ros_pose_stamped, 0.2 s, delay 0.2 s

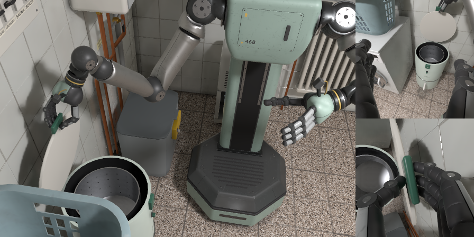R 524 -646 980, 40 -41 -82, -12 -91 40, 10, tips 0 -23 144, 23 5 146, 0 5 146, -23 5 146. L 513 31 1103, 31 -91 -29, -95 -30 -10, 126, tips 0 76 145, 23 -74 147, 0 -74 147, -23 -74 147. Camera 1249 -125 1811, -69 -12 -71, -17 99 0
right_pose: {position: {x: 0.5244, y: -0.6457, z: 0.9802}, orientation: {x: 0.953, y: -0.014, z: 0.214, w: 0.214}}
right_gripper: {position: 0.0105}
right_thumb: {thumb_x: 0.0000, thumb_y: -0.0233, thumb_z: 0.1438}
right_index: {index_x: 0.0230, index_y: 0.0048, index_z: 0.1458}
right_middle: {middle_x: 0.0000, middle_y: 0.0049, middle_z: 0.1459}
right_ring: {ring_x: -0.0230, ring_y: 0.0050, ring_z: 0.1462}
left_pose: {position: {x: 0.5131, y: 0.0306, z: 1.1026}, orientation: {x: 0.627, y: -0.500, z: 0.505, w: 0.320}}
left_gripper: {position: 0.1261}
left_thumb: {thumb_x: 0.0000, thumb_y: 0.0757, thumb_z: 0.1449}
left_index: {index_x: 0.0230, index_y: -0.0741, index_z: 0.1465}
left_middle: {middle_x: 0.0000, middle_y: -0.0741, middle_z: 0.1465}
left_ring: {ring_x: -0.0230, ring_y: -0.0741, ring_z: 0.1465}

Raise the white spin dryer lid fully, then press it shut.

right_pose: {position: {x: 0.5281, y: -0.5486, z: 0.9494}, orientation: {x: 0.946, y: 0.043, z: 0.211, w: 0.243}}
right_gripper: {position: 0.0000}
right_thumb: {thumb_x: 0.0000, thumb_y: -0.0173, thumb_z: 0.1424}
right_index: {index_x: 0.0230, index_y: -0.0004, index_z: 0.1446}
right_middle: {middle_x: 0.0000, middle_y: -0.0001, middle_z: 0.1449}
right_ring: {ring_x: -0.0230, ring_y: -0.0011, ring_z: 0.1442}
left_pose: {position: {x: 0.5134, y: 0.0310, z: 1.1025}, orientation: {x: 0.627, y: -0.500, z: 0.505, w: 0.320}}
